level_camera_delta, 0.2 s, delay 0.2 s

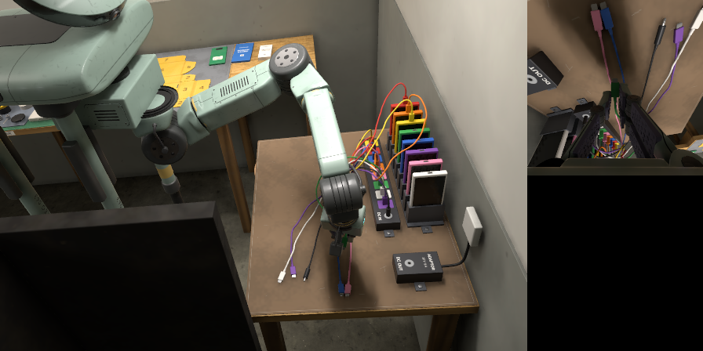R 72 814 680, 6 93 37, -94 -7 33, 12. Base. Camera 1665, -10 66 75, 99 15 0

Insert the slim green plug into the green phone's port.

R592505508528480490488 B500500500
